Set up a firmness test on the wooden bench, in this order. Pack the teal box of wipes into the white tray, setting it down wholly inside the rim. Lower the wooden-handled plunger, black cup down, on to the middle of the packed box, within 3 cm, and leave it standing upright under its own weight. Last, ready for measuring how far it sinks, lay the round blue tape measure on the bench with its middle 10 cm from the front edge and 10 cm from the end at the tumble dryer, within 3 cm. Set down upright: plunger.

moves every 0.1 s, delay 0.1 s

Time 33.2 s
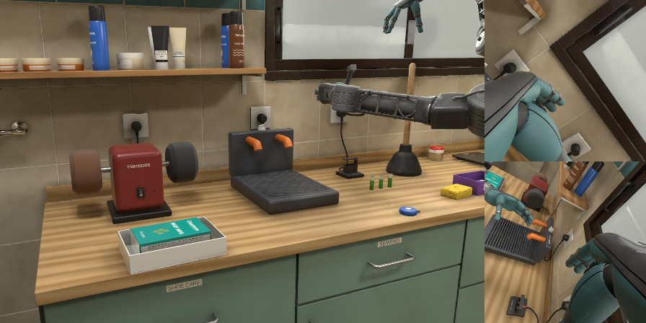C514 R652471651500600500400500494096t515488623i521606624m504606625r487607622e753432702 L585520603562500579579500438096t515512623i521394624m504394625r488393621e646526494

B447466478
B451467480
B455468482
B459470483
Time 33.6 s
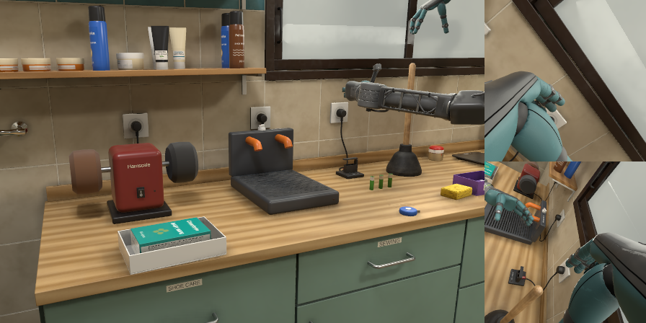C514 R681472666500600500400500501096t515488623i521606624m504606625r487607622e785432710 L612520622566500575575500434096t515512623i521394624m504394625r488393621e665526510

B463473484
B468476486
B473479488
B477482490
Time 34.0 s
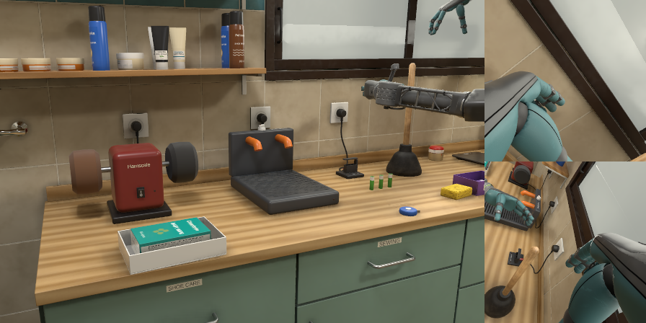C514 R703471677500600500400500505096t515488623i521606624m504606625r487607622e809432716 L632520637570500572572500430096t515512623i521394624m504394625r488393621e680526522

B482485492
B487489494
B492493496
hold
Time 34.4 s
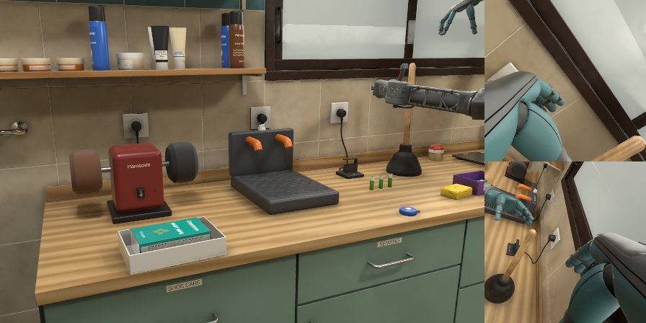C514 R714471683500600500400500508096t515488623i521606624m504606625r487607622e821431719 L642520644572500570570500428096t515512623i521394624m504394625r488393621e687526528

hold
hold
hold
hold
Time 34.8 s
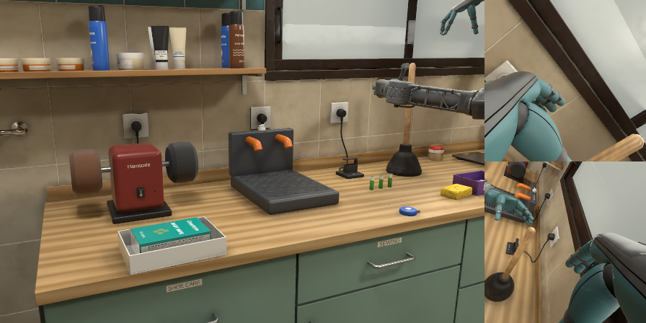C514 R715471683500600500400500508096t515488623i521606624m504606625r487607622e822431720 L643520645572500570570500428096t515512623i521394624m504394625r488393621e688526529

L508501507t500494501i500506501m500505500r500505500
L516501514500501500500t500487501i500517501m500512500r500513500
L525501521t500486501m500512500r500513500
L528501525500501500500t500489501i500512500m500512500r500512500
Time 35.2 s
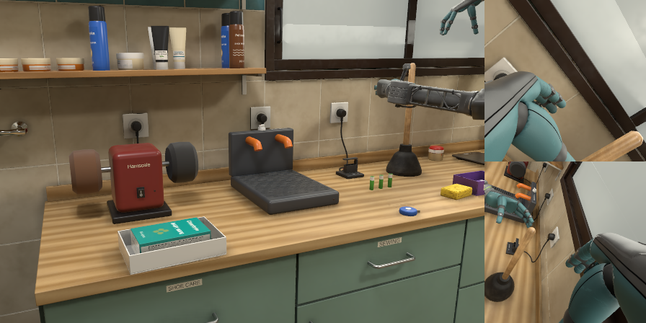C514 R715471683500600500400500508096t515488623i521606624m504606625r487607622e822431720 L645520647572500570570500428096t515510623i521398625m504397625r488397621e688527529

L530502527500501500500i500506500m500510500r500506500
L529501527m500505500r500505500e500503508
L524500522t500499498m500504500r500504500e499501506
L518499517t500503500i500502501e499500505
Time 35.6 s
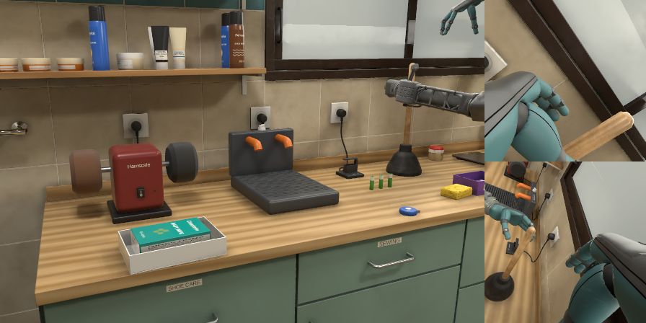C514 R715471683500600500400500508096t515488623i521606624m504606625r487607622e822431720 L658521659573500568568500427067t515496625i521414625m504413625r488411621e689529532

L514500512t500491500i500507500m500506499
L510500509t500497500i500499500m500501500
L506501505t500499499i500498500m500499500
Lt500501499i500496500
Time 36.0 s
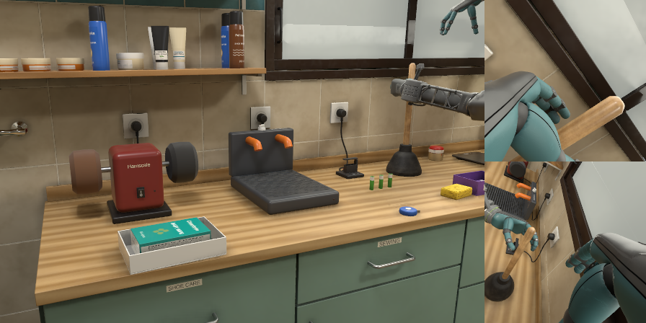C514 R715471683500600500400500508096t515488623i521606624m504606625r487607622e822431720 L664520664573500568568500427058t515491625i521419625m504417625r488414621e689529534

hold
hold
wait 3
L499500500
hold
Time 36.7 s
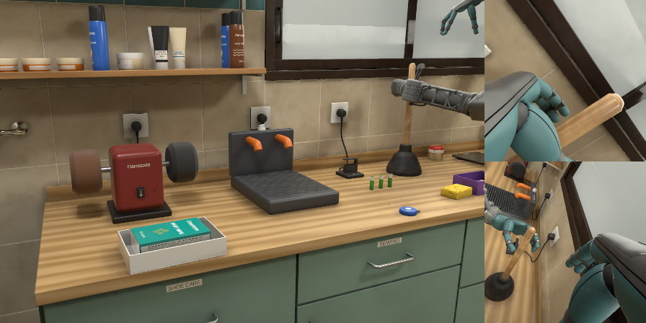C514 R715471683500600500400500508096t515488623i521606624m504606625r487607622e822431720 L664520665573500568568500427062t516492624i521415625m504415625r488414621e689529534

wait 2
Lt499494500i500505500m500505500r500505500
hold
Lt500494500i500505500m500505500r500505500
Lt500496500i500505500m500505500r500505500
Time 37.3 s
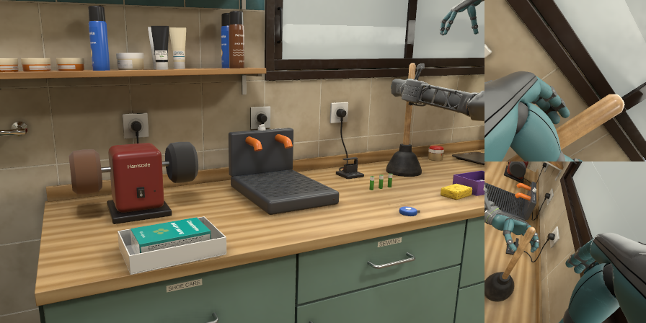C514 R715471683500600500400500508096t515488623i521606624m504606625r487607622e822431720 L664520665573500568568500427054t515488624i521418625m504418625r488418621e689529534

Lt500496500i500505500m500505500r500505500
Lt500496500i500505500m500505500r500505500
Lt500496500i500505500m500505500r500505500
Lt500496500i500505500m500505500r500505500
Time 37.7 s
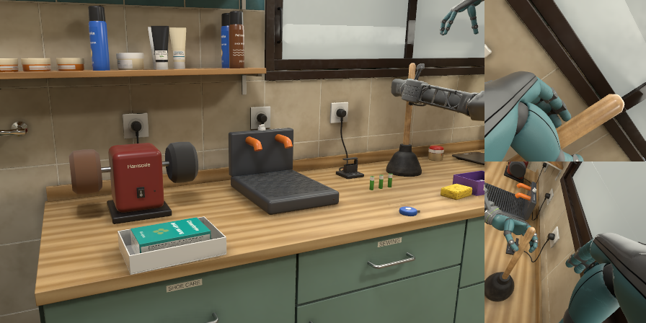C514 R715471683500600500400500508096t515488623i521606624m504606625r487607622e822431720 L664520665573500568568500427044t515483624i521424625m504424625r488424621e689529534

Lt500496500i500505500m500505500r500505500
Lt500496500i500505500m500505500r500505500
Lt500496500i500505500m500505500r500505500
Lt500496500i500505500m500505500r500505500
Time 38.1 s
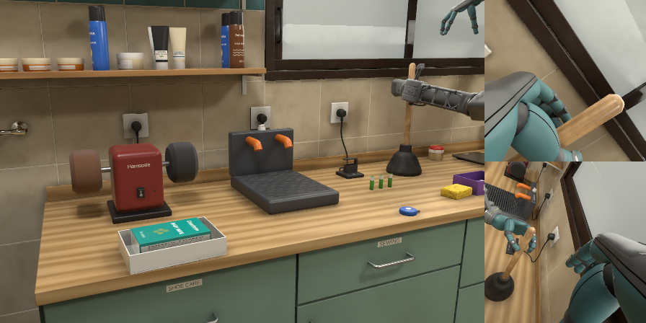C514 R715471683500600500400500508096t515488623i521606624m504606625r487607622e822431720 L664520665573500568568500427034t515479624i521430625m504430625r488429621e689529534

Lt500496500i500505500m500505500r500505500
Lt500496500i500506500m500505500r500505500
Lt500496500i500506500m500505500r500505500
Lt500496500i500506500m500505500r500505500
